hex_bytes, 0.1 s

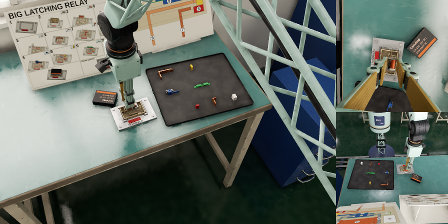R -127 898 715, 0 100 0, -40 0 92, 27. Camera 975, 2 81 59, 100 -2 0

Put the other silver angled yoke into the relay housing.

8027FF813800800800DEC
